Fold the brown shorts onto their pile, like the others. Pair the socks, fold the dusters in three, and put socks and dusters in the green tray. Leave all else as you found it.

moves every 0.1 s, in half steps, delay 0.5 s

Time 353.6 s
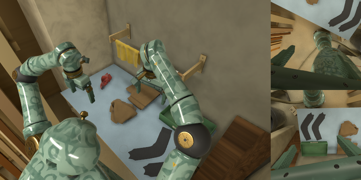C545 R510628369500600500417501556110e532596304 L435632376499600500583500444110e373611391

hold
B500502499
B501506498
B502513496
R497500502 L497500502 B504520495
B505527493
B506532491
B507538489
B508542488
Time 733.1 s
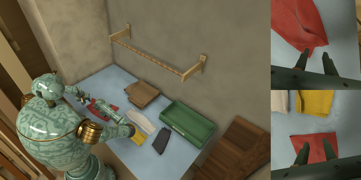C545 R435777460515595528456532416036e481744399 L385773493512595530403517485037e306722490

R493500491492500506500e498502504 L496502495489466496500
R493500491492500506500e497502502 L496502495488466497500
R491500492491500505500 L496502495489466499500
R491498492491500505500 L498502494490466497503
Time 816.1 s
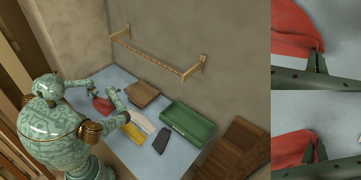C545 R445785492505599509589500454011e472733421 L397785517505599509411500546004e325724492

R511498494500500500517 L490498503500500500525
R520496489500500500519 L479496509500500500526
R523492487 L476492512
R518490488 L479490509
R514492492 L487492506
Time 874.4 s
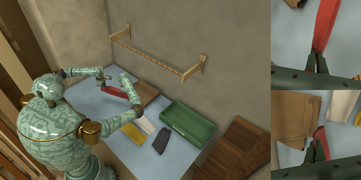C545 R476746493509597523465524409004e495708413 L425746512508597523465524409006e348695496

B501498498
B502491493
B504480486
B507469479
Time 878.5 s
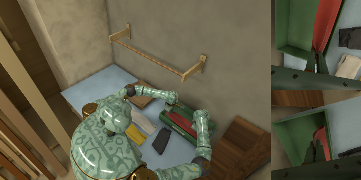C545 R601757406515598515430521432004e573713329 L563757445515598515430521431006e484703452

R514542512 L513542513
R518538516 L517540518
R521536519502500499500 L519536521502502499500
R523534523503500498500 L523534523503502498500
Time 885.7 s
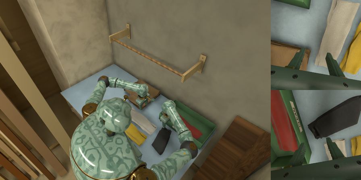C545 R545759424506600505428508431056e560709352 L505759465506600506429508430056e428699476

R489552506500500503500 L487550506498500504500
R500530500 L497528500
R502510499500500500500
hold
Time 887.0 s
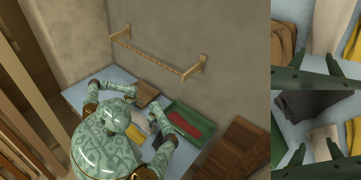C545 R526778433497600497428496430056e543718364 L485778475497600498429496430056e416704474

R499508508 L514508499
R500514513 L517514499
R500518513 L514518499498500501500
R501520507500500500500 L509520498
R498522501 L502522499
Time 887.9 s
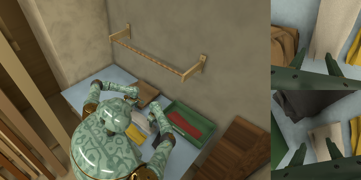C545 R526781436497600497429496430053e540718366 L489781475496600497429495430053e420706474

R500508500 L499508498
hold
hold
R499502498
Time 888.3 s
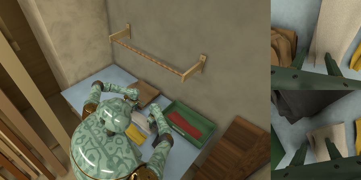C545 R526787436497600497428495430050e537721366 L489787475496600497429495430050e422709474

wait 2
L500502500
hold
L500504500
hold
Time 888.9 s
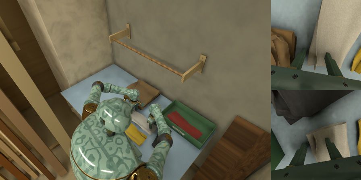C545 R526788436497600497428495430050e536721367 L489788475497600497429496430050e422709474

hold
R499502498500500500496 L499504498498500501496
R498502497500500500491 L495502497498500501491
R496502495
R496502495498500501496 L496504495500500500495
R496502495 L495502494498500501500
R496502495498500501494 L493502495498500501495
R495502494 L493502495498500501500
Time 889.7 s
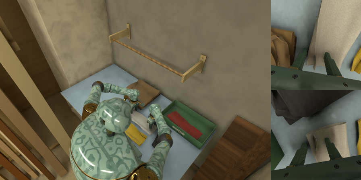C545 R526788436497600497428495430041e536721367 L489788474496600497429495430041e422710474

R496502495498500501496 L495504497498500501496
R496502495 L495504497
R496502495500500503495 L495502497498500501495
R495502494 L493502495
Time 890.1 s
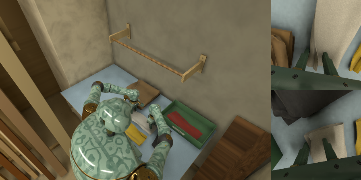C545 R525788435496600496429494430031e536722366 L488788474496600496429494430031e422709474

R496504495498500501495 L493504495498500504496
R496504495497500502500 L493504495
R495502494497500502495 L495504497497500502495
R495502494497500502500 L495502497497500502500
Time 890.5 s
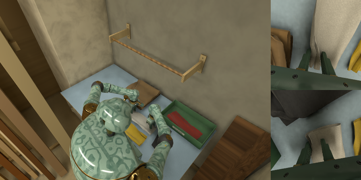C545 R524788434495600495429493430023e537722366 L487788473495600495429493430022e421709474

R496504495497500502500 L495502497497500502500
R499504496497500502500
hold
hold
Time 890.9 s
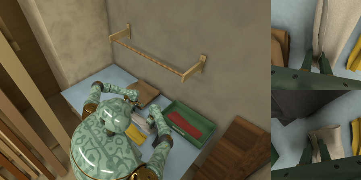C545 R523788434493600494429491430015e537722366 L487788472494600494429491430015e422709474

hold
hold
R496502495500500500493 L495504497500500503493
R495502494500500500493 L493504495500500503493
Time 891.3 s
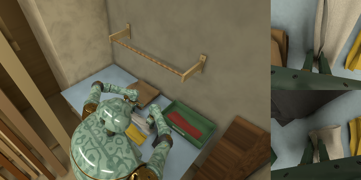C545 R523788433492599492429488430014e536722366 L486788471493599492429489431014e422709474

R498504494 L495504497500500500493
L495504497
L494504499498500501494
L496504501
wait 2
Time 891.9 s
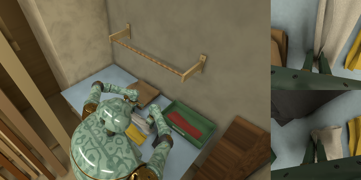C545 R522788433491599493429489430008e537723366 L486788471492599492429489430014e421709474

hold
R499486496502502496500 L496486498505502496500
R495466494505502493500 L495464494508502494500
R493440491508502491495 L494436487509502493500
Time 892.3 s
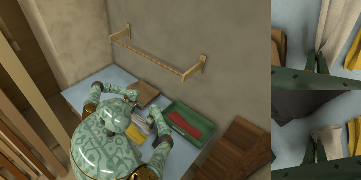C545 R522788433491599492429488430008e537723366 L486788471492599491429488430007e421709474

R493420485510502490500 L496420483510500490495
R499416483510500490500 L501418482510500490500e471458502
R508420484508500491500 L508422484508500491500e484464502
R522426483507500492500 L523426481508500494500
R538428477505500493500 L540430476506500495500
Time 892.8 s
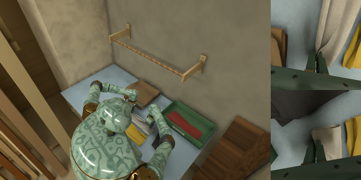C545 R522785432494600494428491431005e540722364 L485785470494600494428492431005e419708474

R553436468503500495500 L553438468505500493500
R566442460505500493500 L566442460505500493500
R572450458505498493500 L572452458505500493500
R574460459505498493500 L574462459505500493500
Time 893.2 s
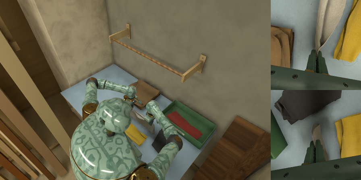C545 R521768429501600502428502431003e549715361 L485768467502600501428502431003e413700474

R574474461503500495500 L573474460505500493500
R573484463503502495500 L573482463506500495500
R575488466505502496500 L576488467505500493500
R579490470505500496500 L580492472503500495500
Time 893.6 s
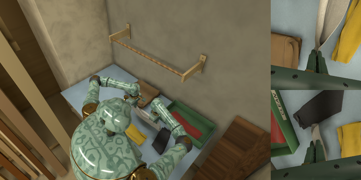C545 R534753422507600507428509431003e563705351 L497753459506600506428509431003e426695476

R584492474503500495500 L584492477503502495500
R585494475503502495500 L586492480505502493500
R587496477503502495500 L589494483505502493500
R587494481505502493500e509514467 L590496485505502493500
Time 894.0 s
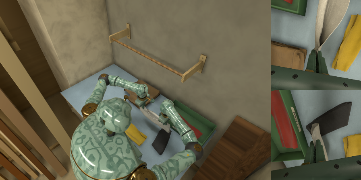C545 R550748414510599510429514431003e571703339 L513748451510599510429514431003e443693475

R584496484505502493500 L587496487505502493500
R581500486 L585498491
R579508493502502496500 L583506498503502498500
R577514497 L579516503
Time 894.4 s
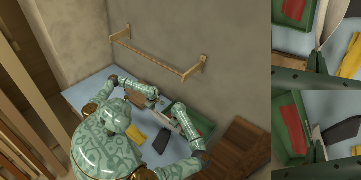C545 R566747409512599512429517432003e574704332 L529747447512598512429517432003e456693471

R562518501 L565520507
R544514503502502499500 L545516508500502497500
R520506502 L522508505
hold
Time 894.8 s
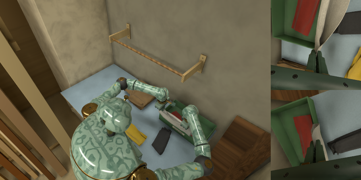C545 R584746406515598515429521433003e576706326 L548746444515598515429521433003e472694463

hold
hold
R500500500
hold
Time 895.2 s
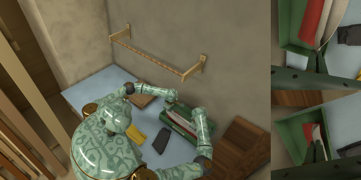C545 R598750406516598515428522434003e575708327 L562749445516598515428522434003e482697454

L498498501502500499500
hold
L498500501
hold
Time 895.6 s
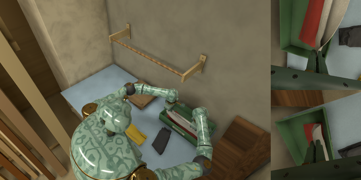C545 R598750406517597515428523435003e575708327 L563750445516598515428522434003e483697454

hold
hold
hold
R500510500 L500508500
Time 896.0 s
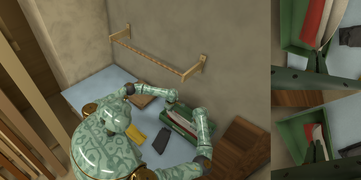C545 R598750407516597515428523435003e575708328 L563750446517597515428523434003e483697454

R500522500498500501500 L500522500498500501500
R501534502 L501534502
R502542503498500501500 L500542503500500503500
R501546502497500502500 L500546500498502504500
R500546500497500502500 L500546500495500504500
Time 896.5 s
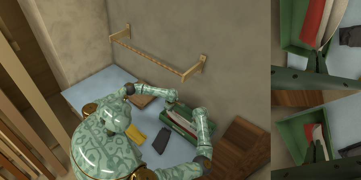C545 R598750407516597515428523435003e575708328 L563750446517597515428523434003e483697454

R503546500497500502500 L501546502497500502500
R505546503 L504546505
R509542508 L509544508
R514540512 L514540514
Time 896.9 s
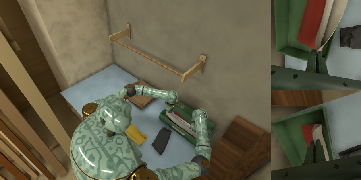C545 R599758407515598514428520434003e573712329 L563758446515598514428521434003e484702452

R518538516502500499500 L518536519
R522536521503500498500 L519536521503500498500
R523532523 L523534523
R523530523502500496500 L523530523503500498500
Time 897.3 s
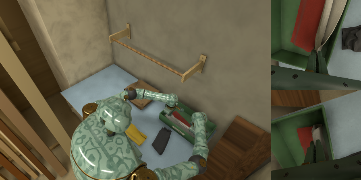C545 R600768408513598512427518434003e571716332 L564768447513598512427518434003e485708449

R519522518503500495500 L519524518503500498500
R516516513 L514516514
R508506507 L506506508503500498500
R502500503
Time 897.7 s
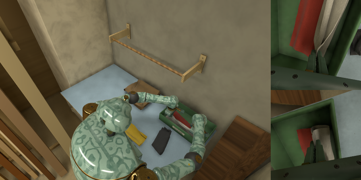C545 R604776412513598513427518434003e566718340 L568776451514598513427519434003e489712443

hold
hold
hold
R504498502500500500517 L505498503500500500516
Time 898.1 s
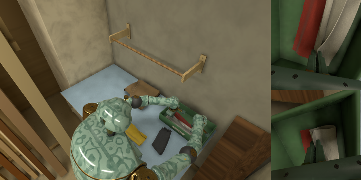C545 R607781415515598514428521434003e563717345 L572781454515598514428520434003e493713436

R509498508500500500519 L510498510500500500518
R517498518505500493500 L518498516505500493500
R524496524510500487500 L524496524510500487500
R530494528516500482500 L528496529516500482500
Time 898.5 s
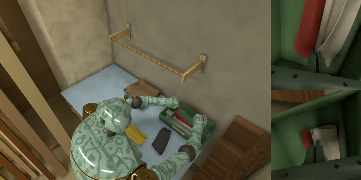C545 R608781416515598514428521434003e562717346 L572781455515598514428521434003e493713437

R528494529518500481500 L530494528518500481500
R523496523515500483500 L525494521515500483500
R518494516510500487500 L518494516511502488500
R509496508507500492500 L509496511507500492500
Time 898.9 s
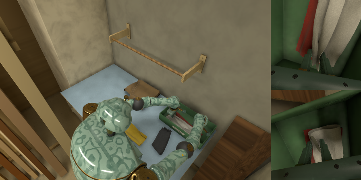C545 R610781418517597516428523435022e560715351 L574781457517597516428523434021e496712432

R502498503 L502498503
L499500498500500500500
L499500498
hold
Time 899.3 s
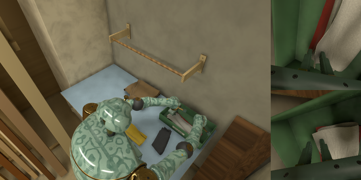C545 R616780424528592526432538438022e560715350 L580780462528592526432539438021e495713433

hold
hold
hold
hold
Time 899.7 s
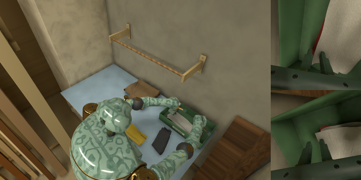C545 R617780425531591529433542439022e560716350 L581780464531591528433542439021e495713433

R497500500
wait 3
R499484498500500500503 L499484498500500500503
R498468497500500500506 L498468497500500500506
R495454494498500501500 L495454497
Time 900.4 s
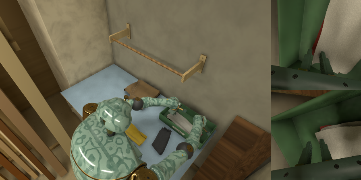C545 R617780425531591529433542439022e560716350 L581780464531591528433542439021e495713433

R491450492497500502505 L491450492498498501511e483472539
R484448487497498502500 L483450485495498504500e483468539
R478452485497496505505 L474452480495496507516e480472536
R471454480495496507500 L467452475495496507500
R468458477495498507500 L463458470494498505500
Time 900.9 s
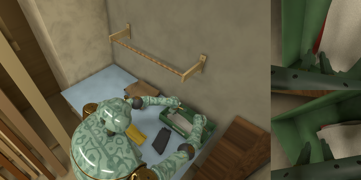C545 R617777425531591529433542439028e562716347 L581777464531591528433542439021e494712436

R470468478495498507500 L466468473494498505500
R476478483497498505500 L473478478
R487490490e508492488 L487488487
R495496497498500501503 L495496497498500501503
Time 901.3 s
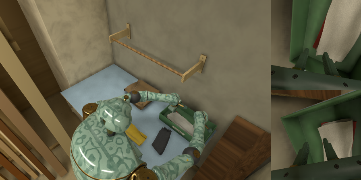C545 R614767422529592527433540437038e567714341 L578767461528592527433539437037e490706444

hold
L499500498
R499500498
hold
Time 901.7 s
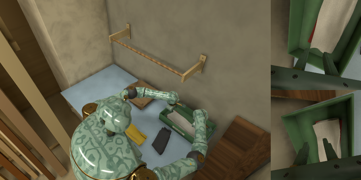C545 R607760417525594524433535435038e571712335 L570760455525594524433535435037e485702451

hold
hold
R479494493498500501500 L478494495500500503500
R457488488497500505504 L454488491497500505505
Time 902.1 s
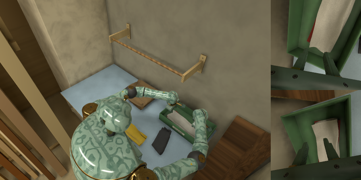C545 R607760417525594524433534435041e571712335 L570760455525594524433534435040e485702451

R432484482493500508500 L429484488493498508500
R414482482490500510506 L411482484489498509503
R409484483489500512500 L404484485489500512500
R408486487490500510500 L403488488489500512500e437478546
R406494488490500510500 L403494490490500510500
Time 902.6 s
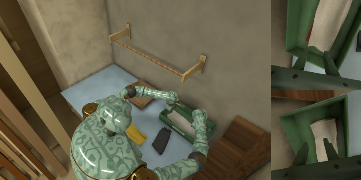C545 R605759416524594523432533434041e571712334 L568759454524594523432533434041e484702452

R406498491490500510503 L401498495490500510503
R403500498492500509500 L402502499492500509500
R402504502493500508500 L402506502493500508500
R403506506493500508500 L401508505493500508500
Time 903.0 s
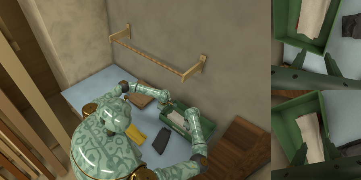C545 R585756412517597516430523432048e573711331 L547756451517597516431523432049e469698465

R401510507493500508500 L400510506492500509500
R401512510493500508500 L400514506492500509500
R401514510493500508504 L401516507493500508503
R402514509495498507500 L401516507493500508500
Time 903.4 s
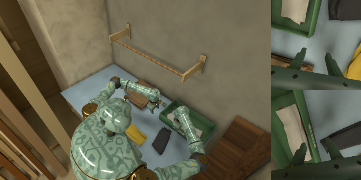C545 R568756411512599511429516431051e572710332 L529756450512599511430517431052e457696471

R404516508495498507500 L403516506493500508500
R407518505493500508500 L403520503495500509500
R406520504493500508500 L404522502495500509500
R403526500495500507500 L403526500495500507500
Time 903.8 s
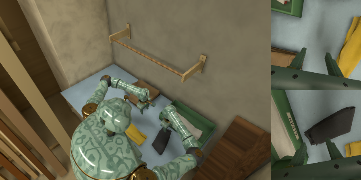C545 R547758412507600506428509431051e569710339 L509758451507600506429510430052e440697475

R403532498497500505500 L402532499494500505500
R412542496497500505500 L411542494495500507500
R429550495497500505500 L428550493497500505500
R458552495497500505500 L455550495498500504500
